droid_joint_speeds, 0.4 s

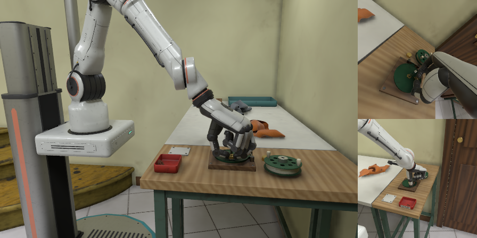R joints 26 18 119 54 16 -77, 607 -194 21, 0 0 -100, 99 -12 0, 0, tips 25 53 154, 26 82 156, 9 64 89, -14 61 79, -31 60 72. Torso joints 443. Base. Camera 564 -911 310, -15 96 -22, 99 15 -2

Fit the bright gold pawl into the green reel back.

[0.02, 0.01, -0.01, 0.03, 0.05, -0.11, 0.97, -0.001, -0.012, 0.003, -0.002, 0.017, 0.004, 0.000, 0.000, 0.000, 0.000, 0.000, 0.000, 0.000, 0.000, 0.000, 0.000, 0.000, 0.000, 0.000]
